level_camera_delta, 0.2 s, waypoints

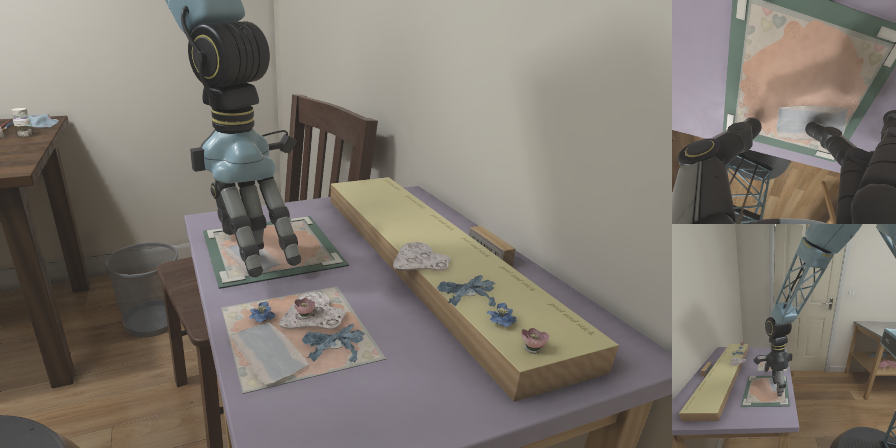R -152 342 704, -3 100 5, 55 5 -84, 60, tips 0 -43 175, 30 125 157, 0 40 177, -30 124 157. Base. Camera 373, 0 42 91, 100 -1 0

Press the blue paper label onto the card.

R499510502501500501503t500500500i500500500m500502502r500500500 B500500500
